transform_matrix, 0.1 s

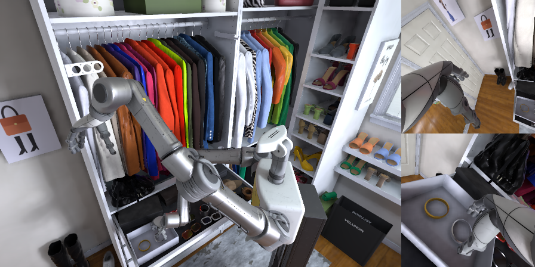R 637 7 50, 0 0 -100, 81 -59 0, 84, tips 10 1 134, 25 101 135, 6 101 135, -11 102 131. L 699 241 820, 0 0 -100, -100 0 0, 104, tips 9 10 133, 25 -112 135, 6 -113 135, -11 -113 131. Camera 269 774 1234, 13 -85 -52, -99 -16 0
right matrix: 0.588 0.809 0.000 0.637 0.809 -0.588 0.001 0.007 0.001 -0.001 -1.000 0.050; gripper: 0.084; thumb: 0.010 0.001 0.134; index: 0.025 0.101 0.135; middle: 0.006 0.101 0.135; ring: -0.011 0.102 0.131
left matrix: 0.000 -1.000 -0.004 0.699 -1.000 0.000 -0.001 0.241 0.001 0.004 -1.000 0.820; gripper: 0.104; thumb: 0.009 0.010 0.133; index: 0.025 -0.112 0.135; middle: 0.006 -0.113 0.135; ring: -0.011 -0.113 0.131

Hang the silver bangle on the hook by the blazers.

right matrix: 0.588 0.809 0.004 0.638 0.809 -0.588 0.003 0.007 0.005 0.001 -1.000 0.031; thumb: 0.011 0.001 0.134
left matrix: 0.001 -1.000 -0.002 0.698 -1.000 -0.001 0.000 0.241 0.000 0.002 -1.000 0.820
